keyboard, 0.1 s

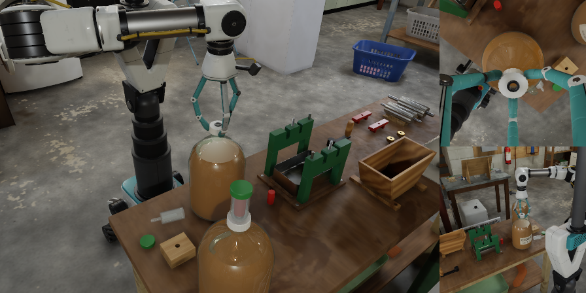R 7 478 739, 0 100 0, -69 0 -72, 38, tips 0 -25 198, 22 13 199, -22 13 199. Camera 750, 1 59 81, 100 -2 0

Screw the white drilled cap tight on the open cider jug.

> f1 e12 x15
